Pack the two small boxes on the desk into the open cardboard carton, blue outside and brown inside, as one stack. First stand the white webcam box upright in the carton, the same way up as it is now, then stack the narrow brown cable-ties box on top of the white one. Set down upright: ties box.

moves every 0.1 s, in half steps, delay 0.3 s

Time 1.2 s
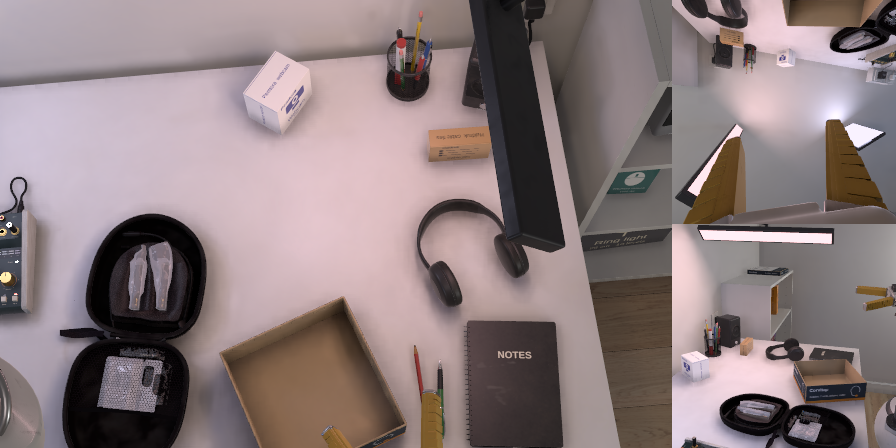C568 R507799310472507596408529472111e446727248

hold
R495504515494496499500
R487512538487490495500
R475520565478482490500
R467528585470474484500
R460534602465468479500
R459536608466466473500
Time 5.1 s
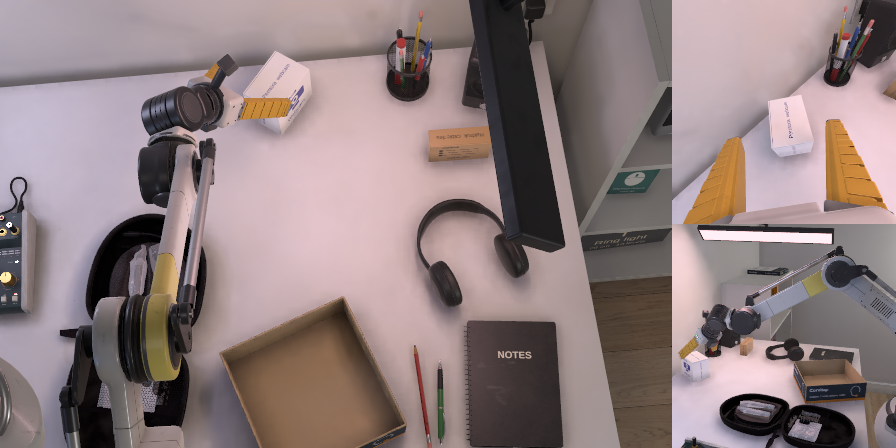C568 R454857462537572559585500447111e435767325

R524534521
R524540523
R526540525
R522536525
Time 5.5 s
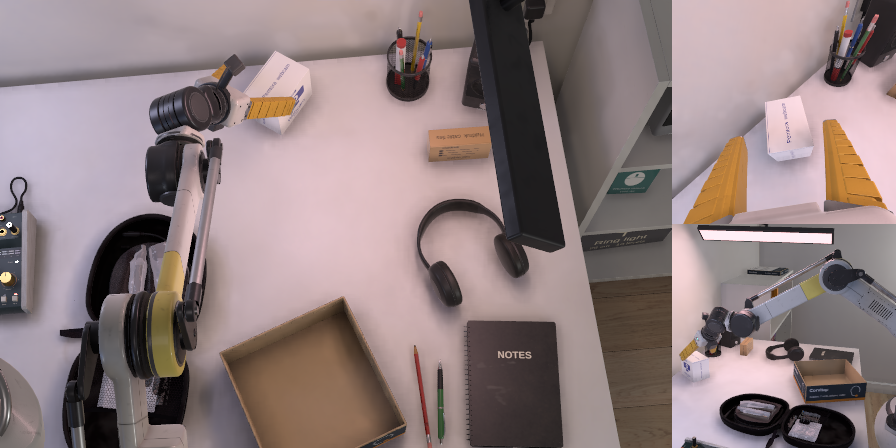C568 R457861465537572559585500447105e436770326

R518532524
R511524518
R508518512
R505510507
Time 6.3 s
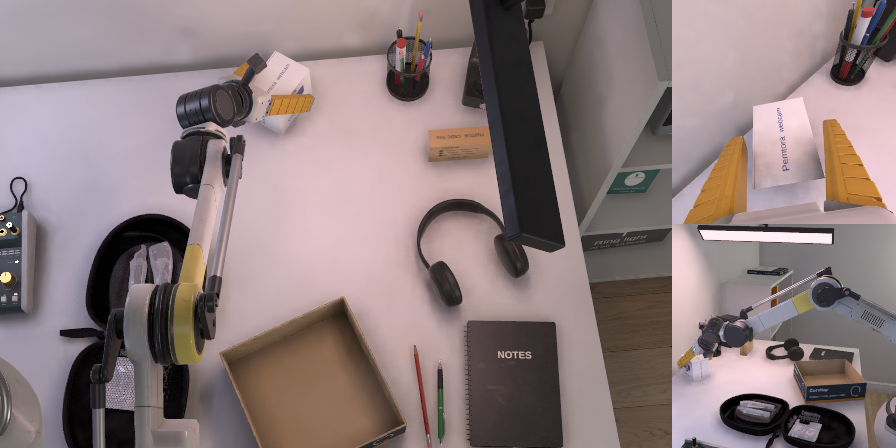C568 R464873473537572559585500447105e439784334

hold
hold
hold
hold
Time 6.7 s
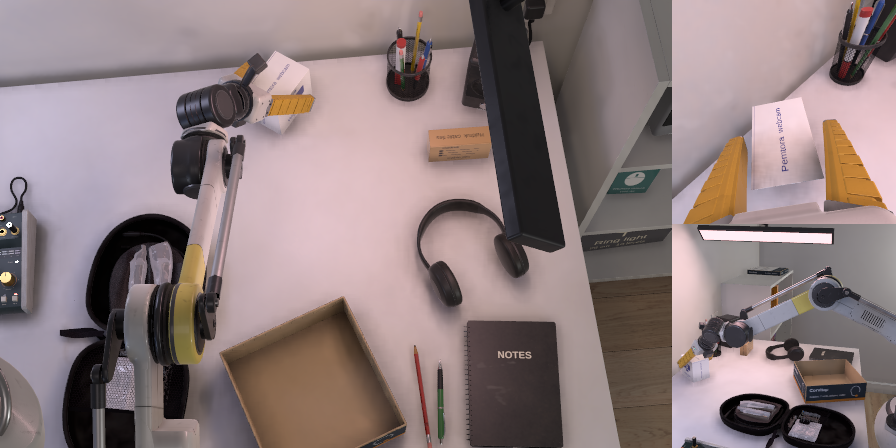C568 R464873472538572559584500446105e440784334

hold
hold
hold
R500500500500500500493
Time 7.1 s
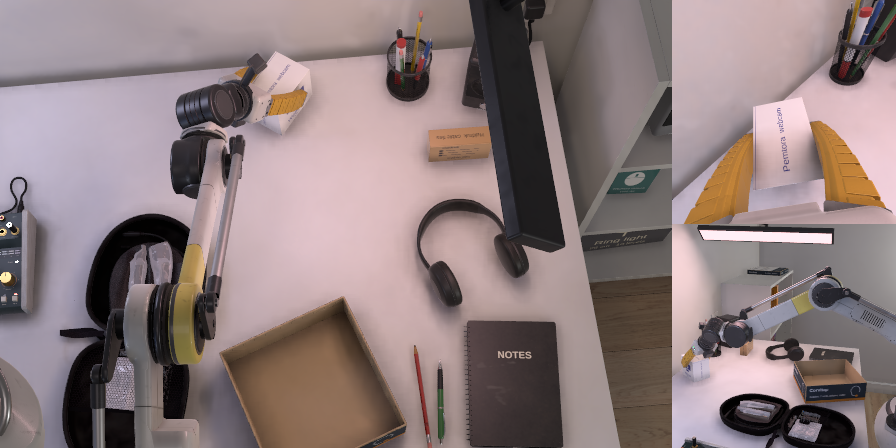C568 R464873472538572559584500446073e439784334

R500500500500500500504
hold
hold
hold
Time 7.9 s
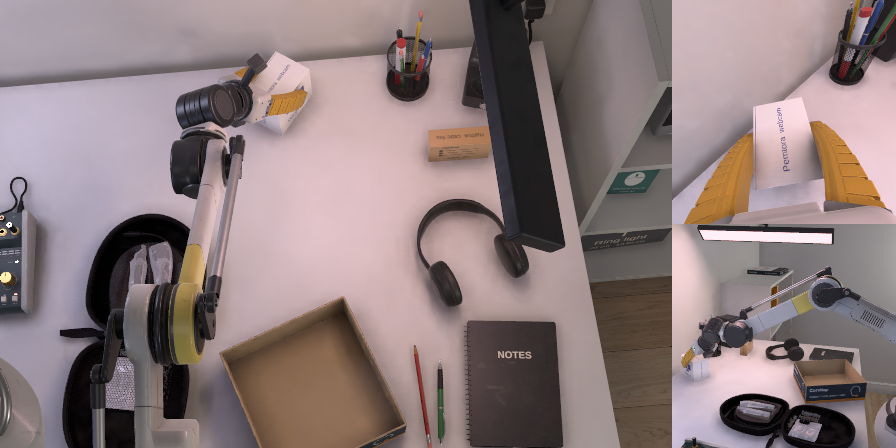C568 R464872472538572559584500446072e439784334

R510448416500506500500
R513456403500514500500
R514466397498522500500
R514472395498526500500
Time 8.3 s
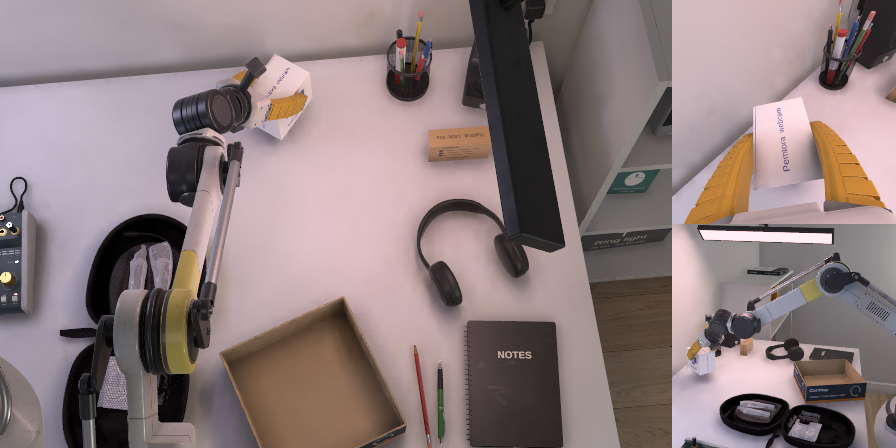C568 R465862463538571559584500446072e440772328

R513476390498528500500
R513478390498532500500
R513480390498534500500
R513482390498536500500
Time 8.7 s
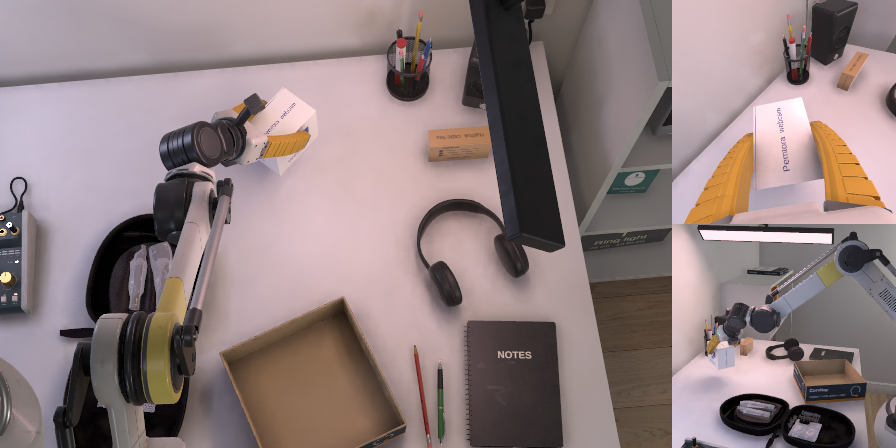C568 R468855441546571553575500434072e439756316

R515482389500538500500
R516482387498540500500
R513482388498538500500
R513482388498540500500
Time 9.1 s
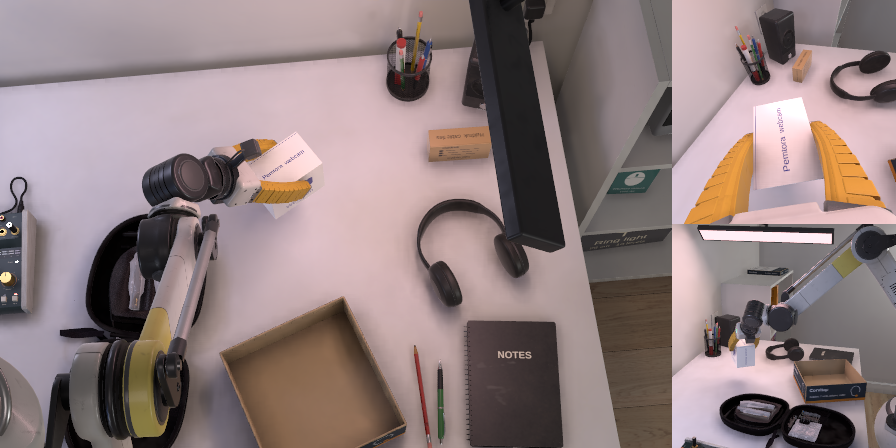C568 R471851417557571540557500418072e437746305

R513482388498540500500
R513482388498542500500
R513482388500540500500
R513484388500538500500
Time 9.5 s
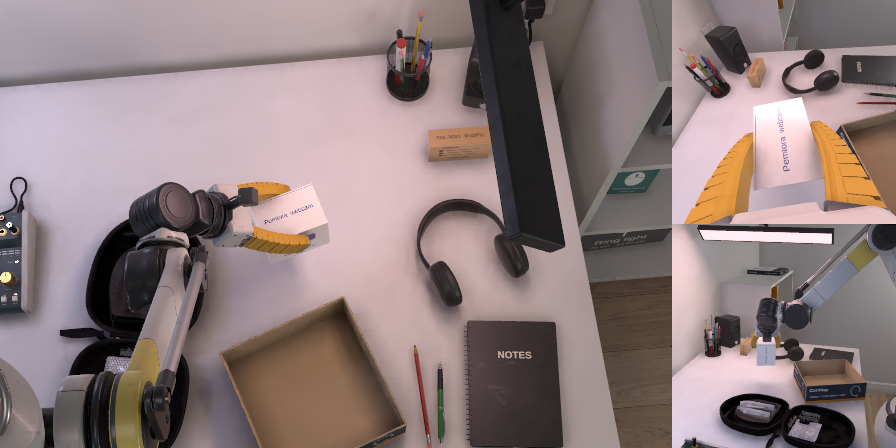C568 R474847393566572523532501405072e437739295

R513488388498538500500
R513496388498538500500
R513508390498534500500
R512524392498532500500
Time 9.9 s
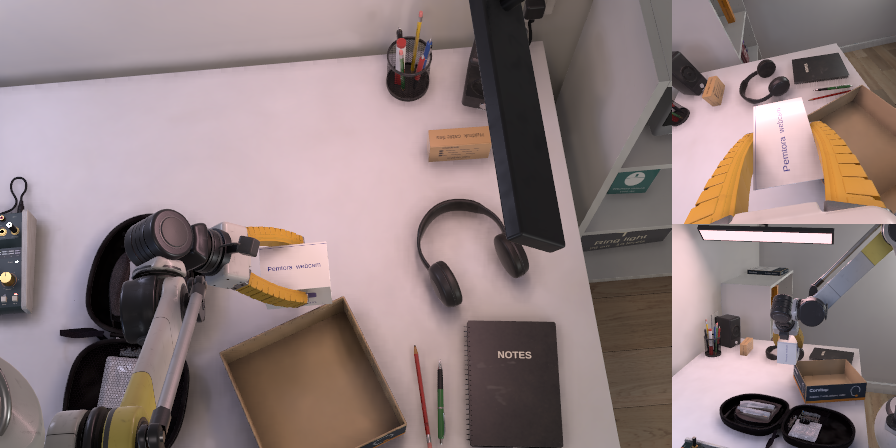C568 R477844369569572504505501400072e437734285

R510546404498530500500
R507566422498526500500
R504574448498522502500
R502574468500516502500
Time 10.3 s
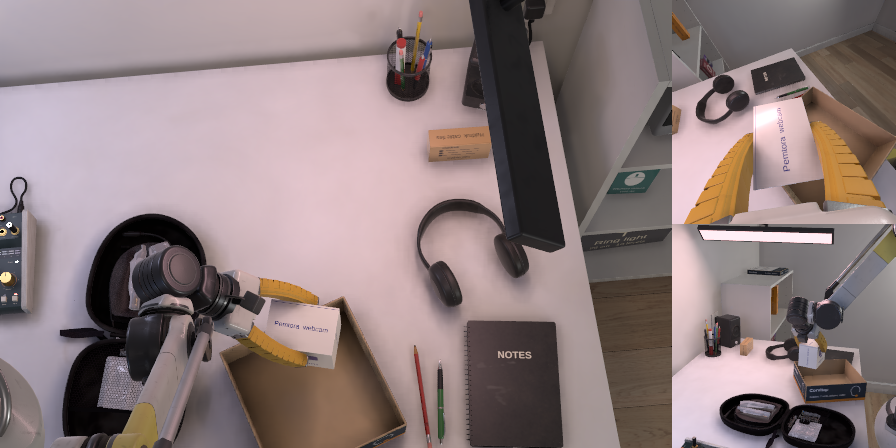C568 R480847346569572487481501402072e438731278

R501562484500510502500
R499546494
R498530500
hold
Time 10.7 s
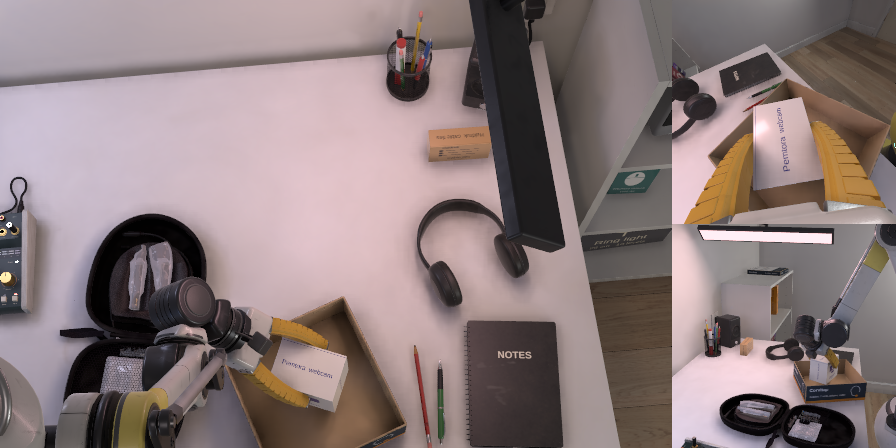C568 R481863335567571478469501405072e439736289

hold
hold
R500500500
R500508500
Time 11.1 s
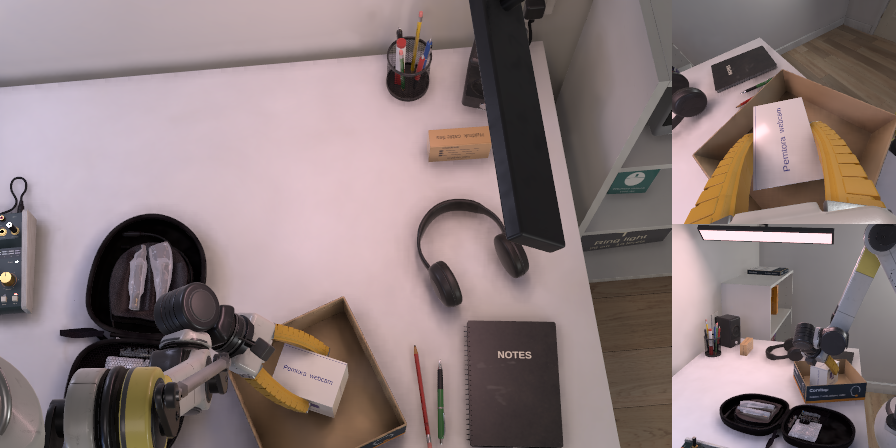C568 R481868335566572477467500406072e439740296

R500514500
R500514502
R500510500
R500508500
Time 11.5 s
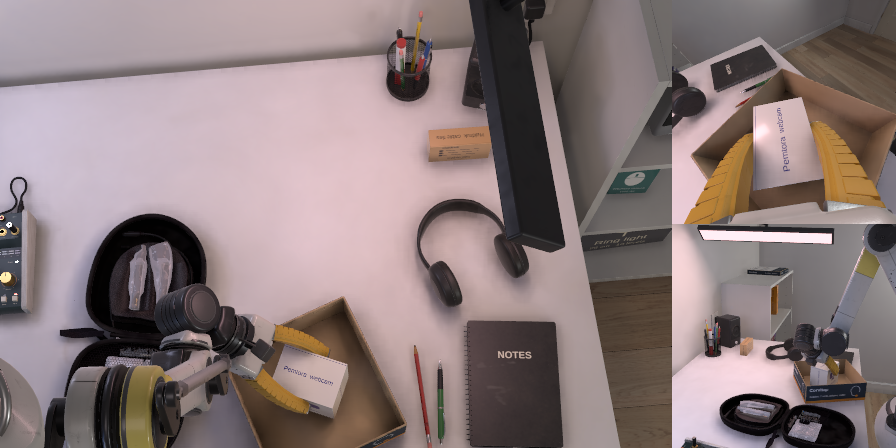C568 R481869335566572477467500405072e439740297

hold
hold
R500500500
hold
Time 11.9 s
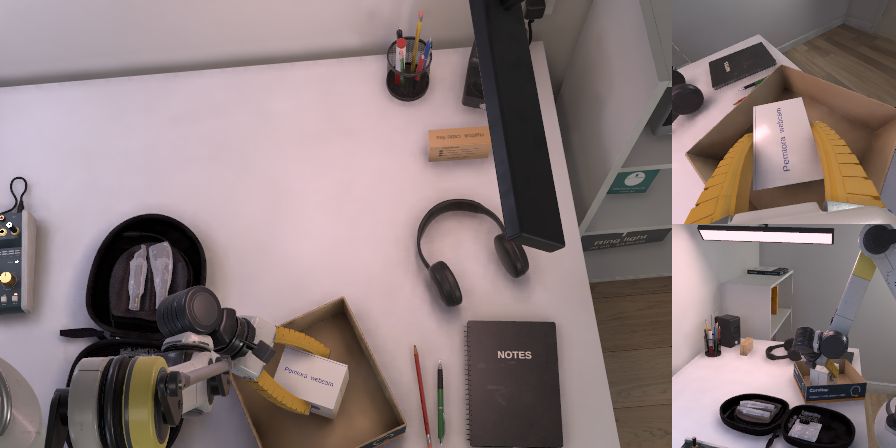C568 R481872335566572477467500405072e439742300

hold
R500502500500500500531
hold
hold
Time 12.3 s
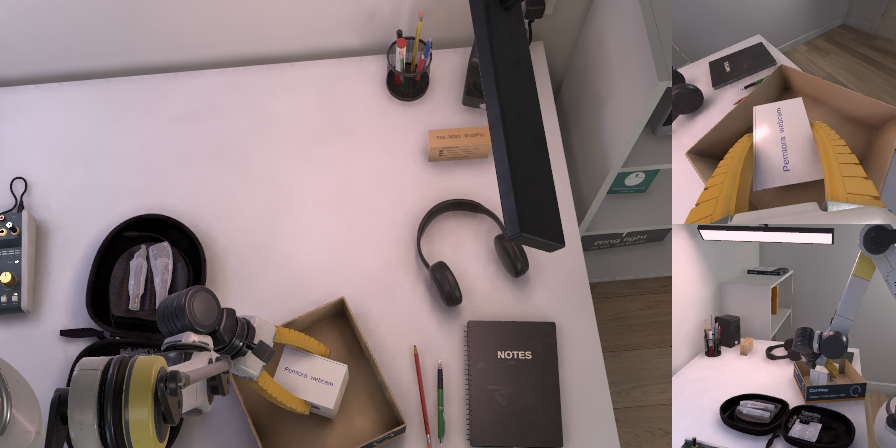C568 R481872335566572477467500405072e439742300

hold
hold
hold
hold
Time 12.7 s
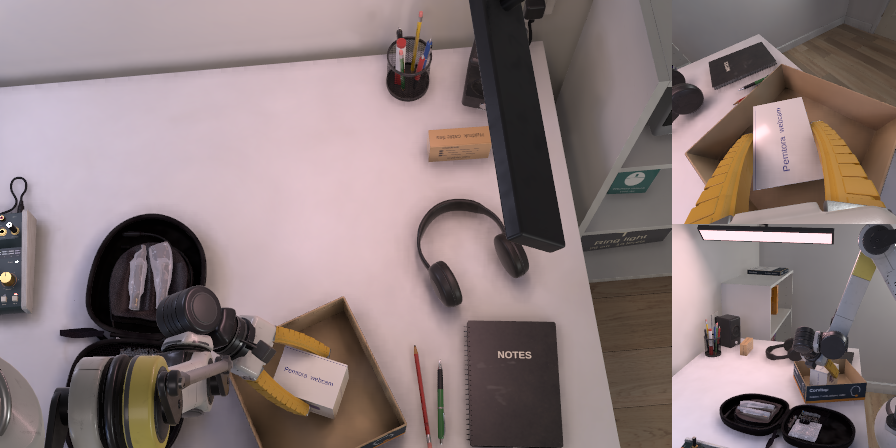C568 R481872335566572477467500405086e439742300

hold
R500488502
R499468504
R503448515
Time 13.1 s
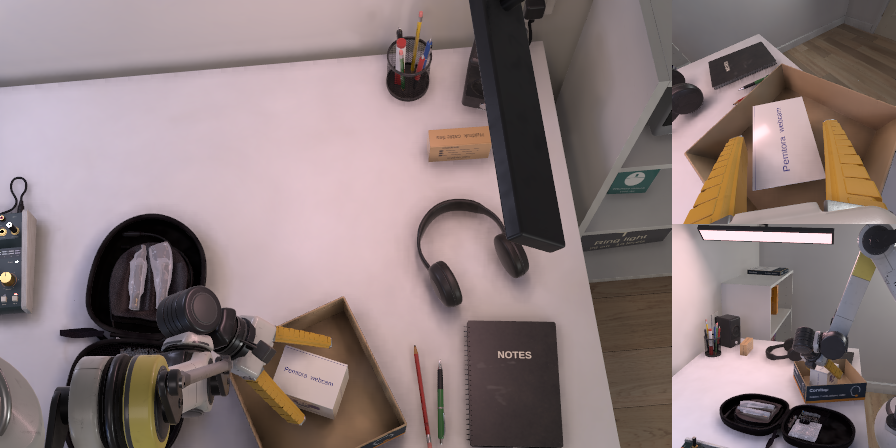C568 R481872335566572477467500405105e439742300

R512432533500498500500
R524434556500494500500
R534446576500490498500
R542464589500488498500
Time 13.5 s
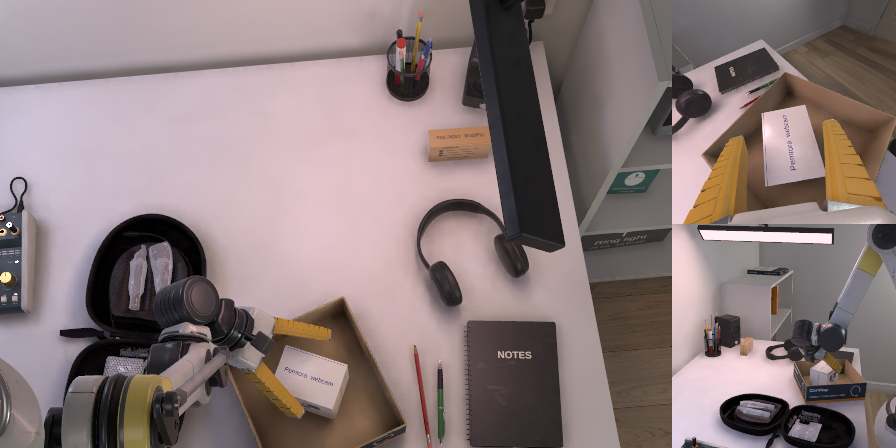C568 R481864338566572477467500406105e439739294

R546480598500486498500
R548492601502484498500
R549500603502482498500
R550506601502482498500
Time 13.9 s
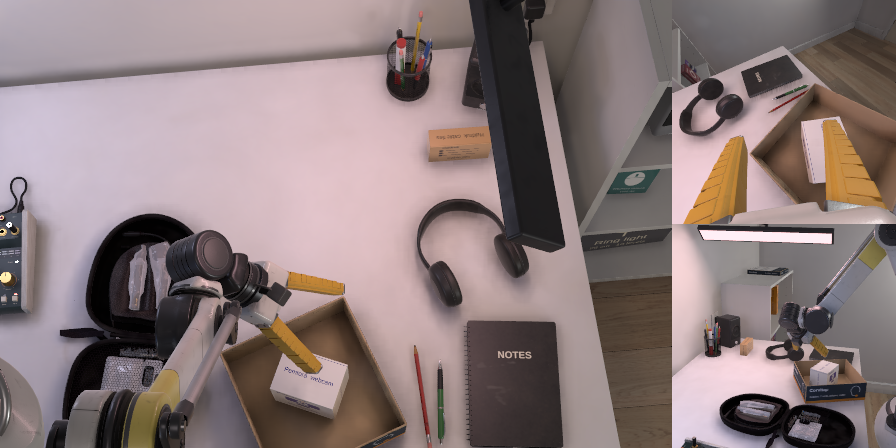C568 R489853354567572481473499404105e441736289

R550508601500480498500
R548510599500480498500
R548510599502480498500
R550512601502480500500
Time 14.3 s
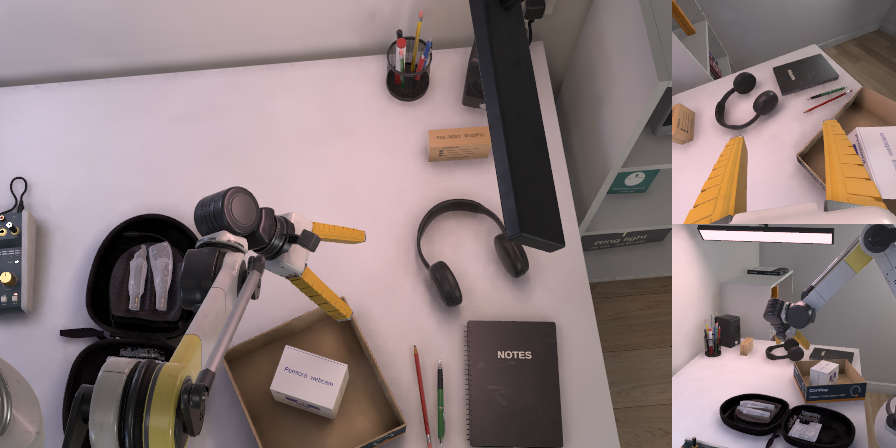C568 R499853376569572489485499401105e445742299

R549512603502480500500
R550512601502482498500
R548512599502482498500
R550512599502482498500
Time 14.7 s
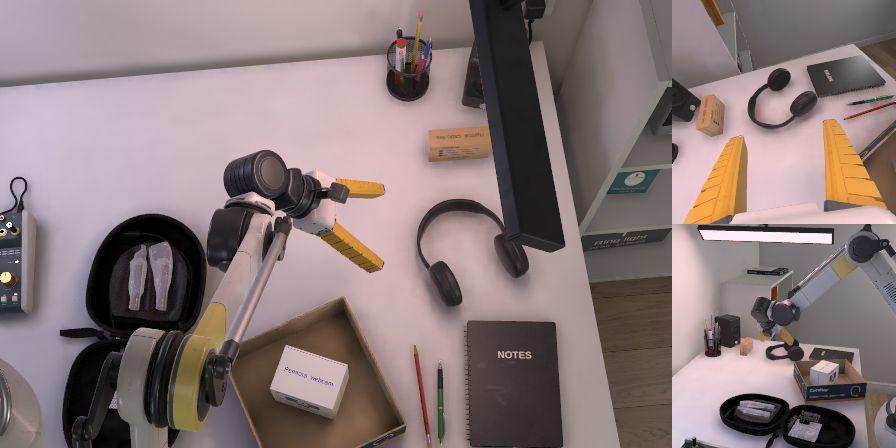C568 R509855397569572498498499400105e449749309

R550514599502484498500
R549516597502484500500
R547518595502486500500
R545518586502488498500
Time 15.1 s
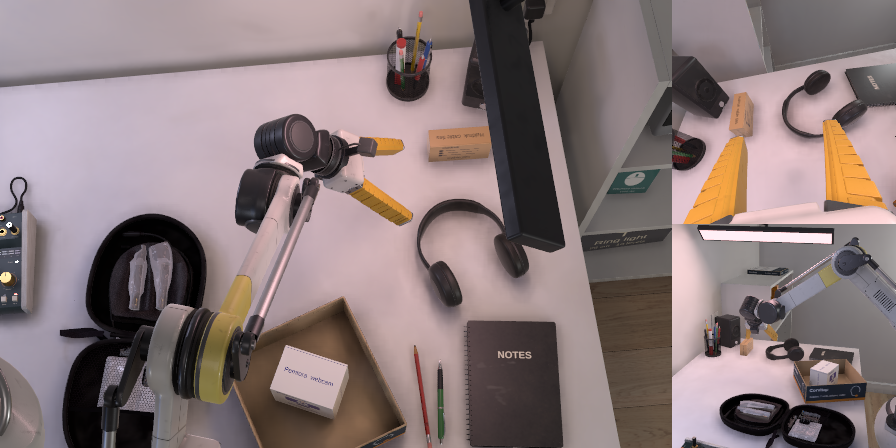C568 R520857418569572506510499400105e454760318

R541520575
R530522555504494499500
R523524537
R514518521
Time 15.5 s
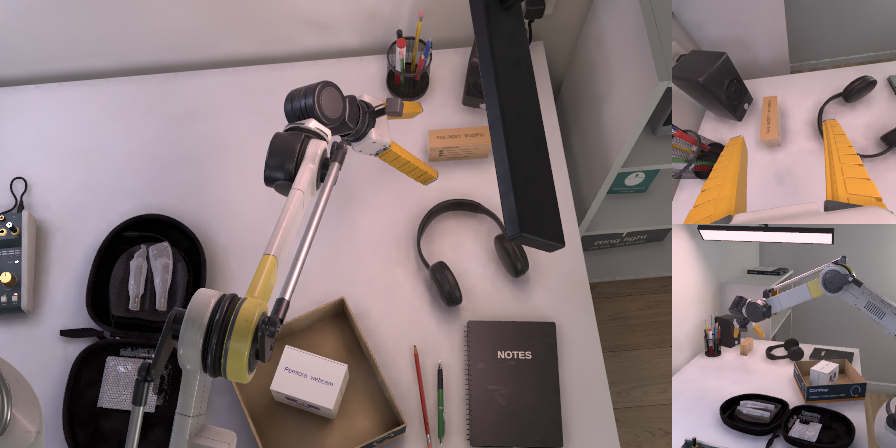C568 R529861437568572511518499402105e459776328

R506510509
hold
hold
hold
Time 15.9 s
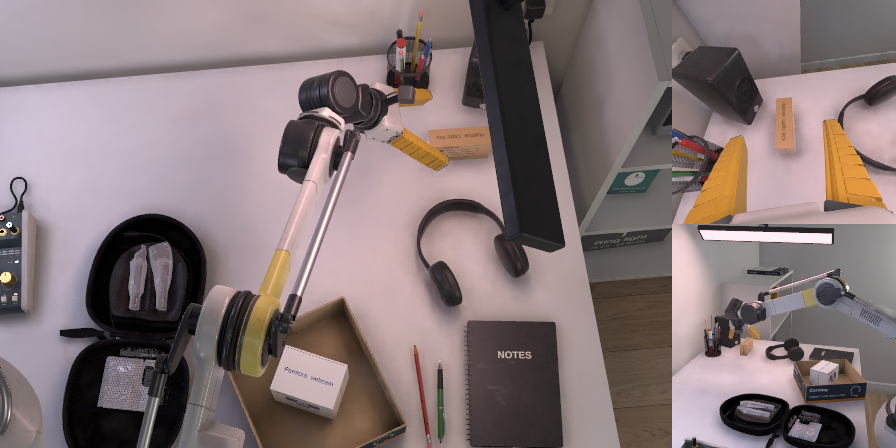C568 R533864444568572514519500402105e462787332

R510510502500500500468
R520524504
R531538506
R535544507
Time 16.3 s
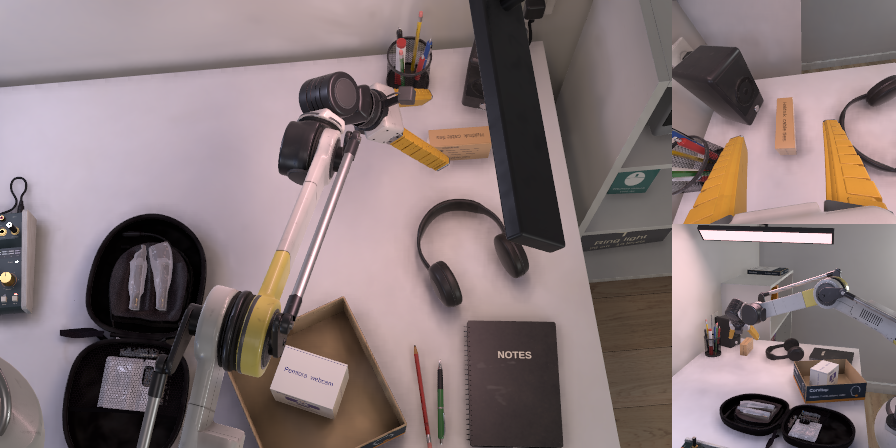C568 R534865444568571514520500402105e462787332

R535546507
R531538506
R524528505
R516520503
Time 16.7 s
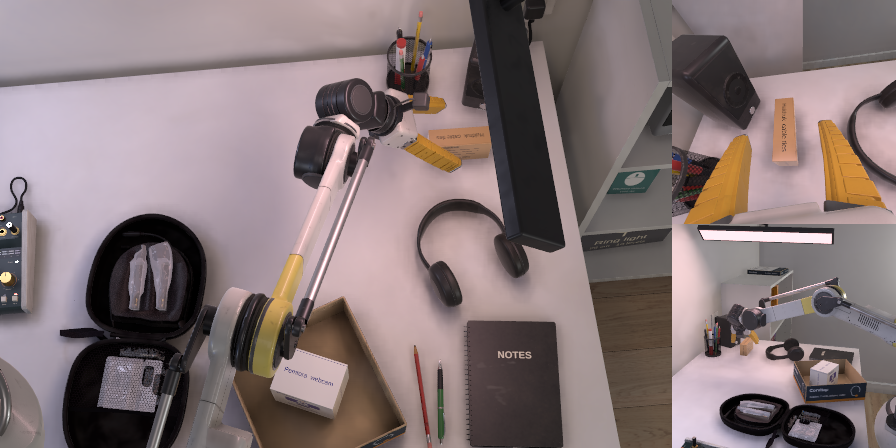C568 R540873445568572514520500402084e465796334

R506508501
R502502498
hold
R500500500
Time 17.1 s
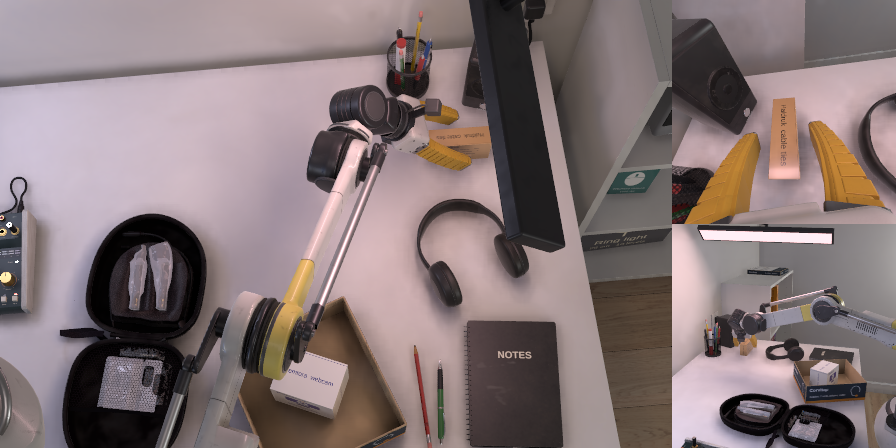C568 R545879446568572514520500402073e468804335

R500500500500500500460
R500500500500500500460
R500500500500500500460
hold
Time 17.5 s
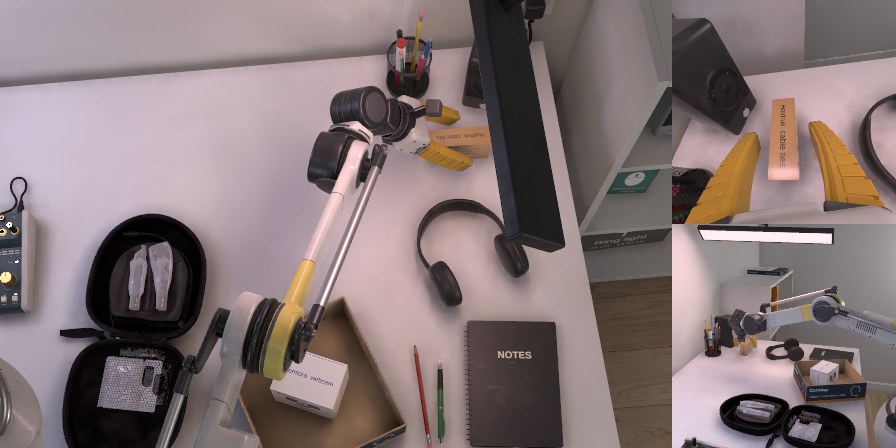C568 R545879446568572514520500402073e468804335

hold
hold
hold
hold
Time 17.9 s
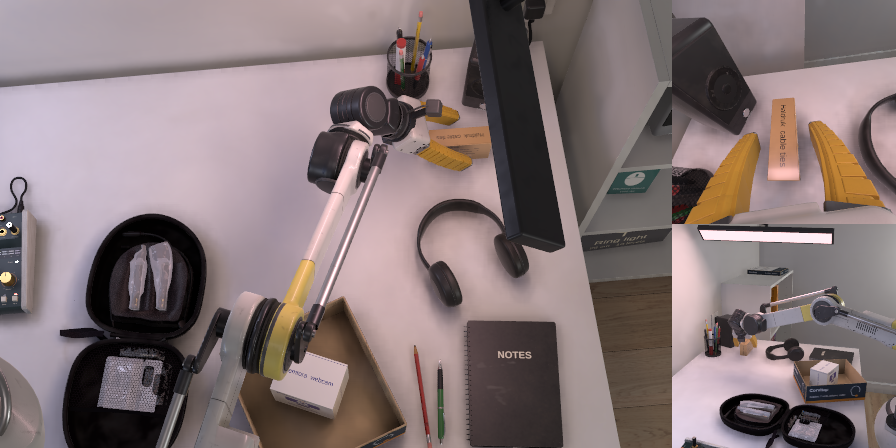C568 R545879446568572514520500402073e468804335

R500500500500500500466
hold
R500496500
R497478495
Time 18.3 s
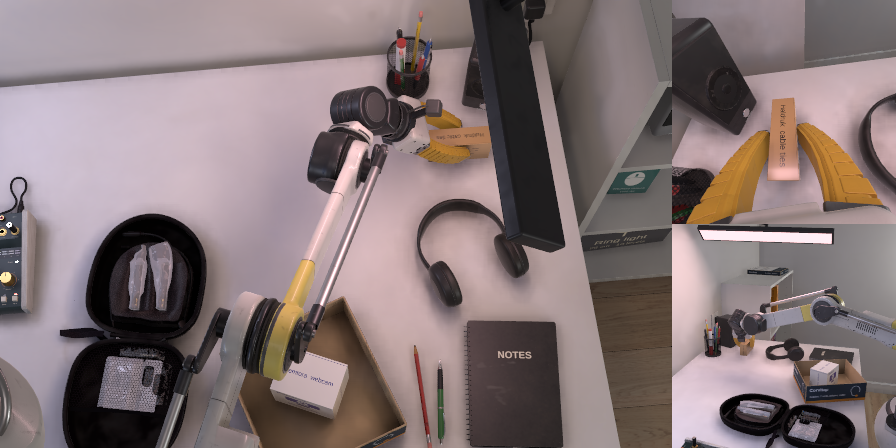C568 R545879446568571514520500402035e468804335

R494456489500500500495
R481440470500502500500
R469434449498504500500
R455436426498506500500
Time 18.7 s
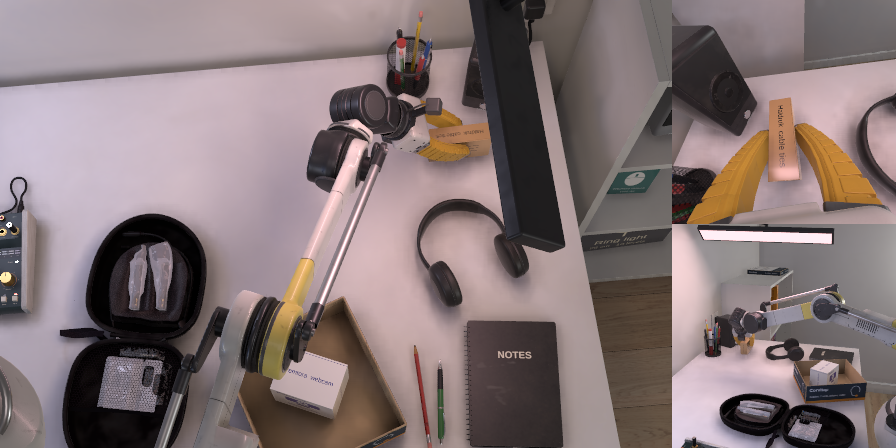C568 R545876445568572514520500402034e468802335

R448448413500510500500
R444464408500512502500
R443474406498512502500
R443480406498514502500
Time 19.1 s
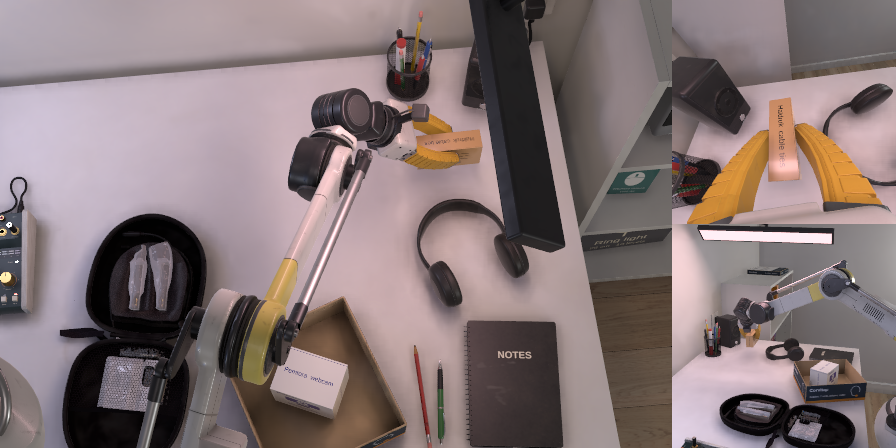C568 R537862433569571513517501401033e464780329

R440484401498514500500
R443486404498514500500
R443488406498516502500
R440488401498516502500
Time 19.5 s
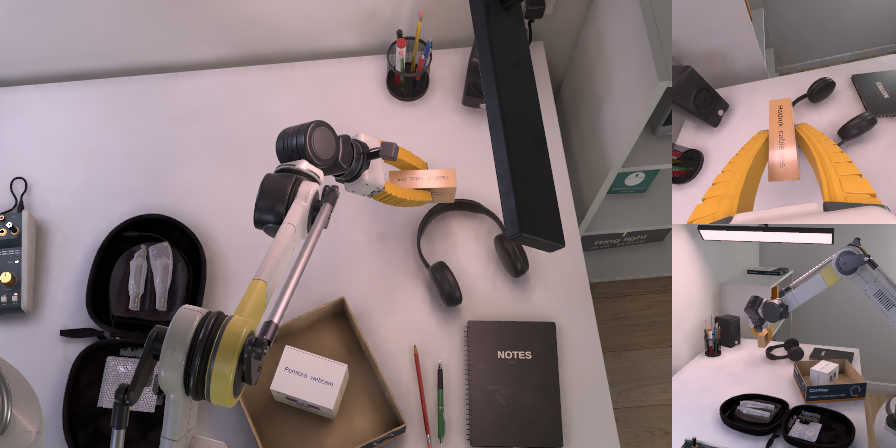C568 R525857412570571507509501400033e458760318

R441488403498516502500
R441488403498516502500
R441486403498516502500
R441486403498516500500
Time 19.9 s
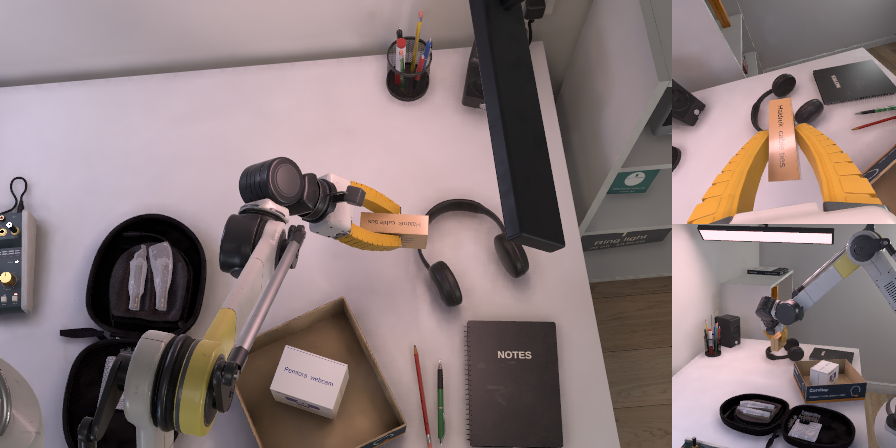C568 R513854391570571500499501400033e451749307

R441488403498514500500
R441490403500514502500
R441490403500514502500
R443492406498512502500
